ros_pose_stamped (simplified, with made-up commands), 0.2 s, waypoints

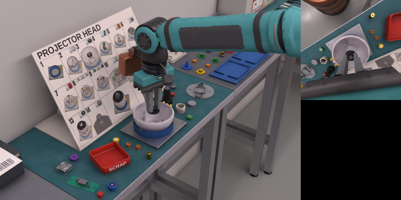R 654 51 84, 0 0 -100, 15 99 0, 18. Camera -72 837 803, 57 -61 -55, -73 -69 1
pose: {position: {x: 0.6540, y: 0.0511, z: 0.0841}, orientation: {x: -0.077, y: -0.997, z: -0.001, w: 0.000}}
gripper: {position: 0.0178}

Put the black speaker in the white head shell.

pose: {position: {x: 0.6534, y: 0.0513, z: 0.0789}, orientation: {x: -0.077, y: -0.997, z: -0.001, w: 0.000}}
gripper: {position: 0.0000}
